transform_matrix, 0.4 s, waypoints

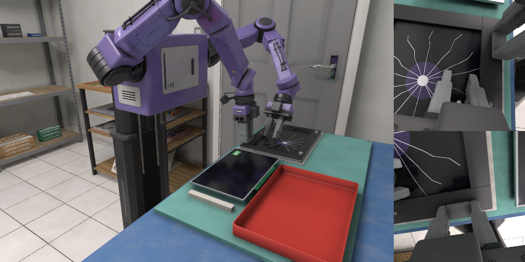R 344 89 41, 11 1 -99, 5 -100 0, 33. L 404 165 39, -1 -62 -79, -100 2 0, 24. Base. Camera 738 -746 400, -55 76 -35, 81 59 -1
right matrix: 0.993 0.047 0.110 0.344 0.046 -0.999 0.008 0.089 0.110 -0.003 -0.994 0.041; gripper: 0.033
left matrix: -0.019 -1.000 -0.010 0.404 -0.786 0.021 -0.618 0.165 0.618 -0.004 -0.786 0.039; gripper: 0.024
base: 0.000 0.000 0.000

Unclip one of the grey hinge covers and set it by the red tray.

right matrix: 0.993 0.047 0.109 0.344 0.047 -0.999 0.008 0.090 0.109 -0.003 -0.994 0.049; gripper: 0.000
left matrix: -0.016 -1.000 -0.012 0.404 -0.788 0.020 -0.616 0.166 0.616 0.000 -0.788 0.027
